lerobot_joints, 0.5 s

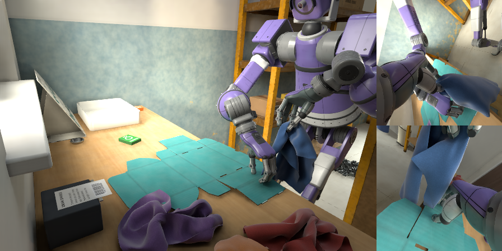R joints 74 3 -54 76 61 -73 -43, 474 136 768, 0 0 -100, -5 100 0, 33, tips 16 23 124, 22 70 126, 4 71 125, -13 72 122. L joints 48 49 -11 132 87 -87 -67, 393 152 917, 41 -11 -91, 34 94 4, 0, tips 11 -34 125, 21 -47 125, 9 -51 128, -14 -51 124. Torso joints 383. Base. Camera 1036 560 1155, -53 -78 -33, -83 55 2
{"right_j1.pos": 73.7, "right_j2.pos": 2.7, "right_j3.pos": -54.2, "right_j4.pos": 75.7, "right_j5.pos": 60.8, "right_j6.pos": -72.7, "right_j7.pos": -42.6, "right_grip.pos": 34, "right_thumb_x.pos": 16.3, "right_thumb_y.pos": 22.9, "right_thumb_z.pos": 124.3, "right_index_x.pos": 21.6, "right_index_y.pos": 70.5, "right_index_z.pos": 125.7, "right_middle_x.pos": 4.2, "right_middle_y.pos": 70.9, "right_middle_z.pos": 125.5, "right_ring_x.pos": -12.7, "right_ring_y.pos": 71.6, "right_ring_z.pos": 121.8, "left_j1.pos": 48.3, "left_j2.pos": 48.9, "left_j3.pos": -10.7, "left_j4.pos": 131.9, "left_j5.pos": 87.4, "left_j6.pos": -87.0, "left_j7.pos": -67.3, "left_grip.pos": 0, "left_thumb_x.pos": 11.3, "left_thumb_y.pos": -34.4, "left_thumb_z.pos": 125.3, "left_index_x.pos": 21.3, "left_index_y.pos": -46.9, "left_index_z.pos": 124.5, "left_middle_x.pos": 8.6, "left_middle_y.pos": -51.0, "left_middle_z.pos": 127.6, "left_ring_x.pos": -13.9, "left_ring_y.pos": -50.8, "left_ring_z.pos": 123.7, "t1.pos": 383.2, "forward.pos": 0.0, "left.pos": 0.0, "turn_left.pos": 0.0}

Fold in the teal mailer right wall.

{"right_j1.pos": 73.7, "right_j2.pos": 2.8, "right_j3.pos": -54.2, "right_j4.pos": 75.6, "right_j5.pos": 60.6, "right_j6.pos": -72.8, "right_j7.pos": -42.6, "right_grip.pos": 34, "right_thumb_x.pos": 13.2, "right_thumb_y.pos": 22.9, "right_thumb_z.pos": 124.3, "right_index_x.pos": 20.7, "right_index_y.pos": 68.9, "right_index_z.pos": 125.6, "right_middle_x.pos": 4.0, "right_middle_y.pos": 71.1, "right_middle_z.pos": 125.3, "right_ring_x.pos": -12.6, "right_ring_y.pos": 71.6, "right_ring_z.pos": 121.8, "left_j1.pos": 49.6, "left_j2.pos": 50.1, "left_j3.pos": -8.9, "left_j4.pos": 133.9, "left_j5.pos": 90.0, "left_j6.pos": -87.9, "left_j7.pos": -65.0, "left_grip.pos": 0, "left_thumb_x.pos": 18.5, "left_thumb_y.pos": -71.1, "left_thumb_z.pos": 108.5, "left_index_x.pos": 18.8, "left_index_y.pos": -31.2, "left_index_z.pos": 116.8, "left_middle_x.pos": 4.8, "left_middle_y.pos": -37.3, "left_middle_z.pos": 119.8, "left_ring_x.pos": -12.8, "left_ring_y.pos": -46.7, "left_ring_z.pos": 121.9, "t1.pos": 383.2, "forward.pos": -0.1, "left.pos": 0.0, "turn_left.pos": 0.0}
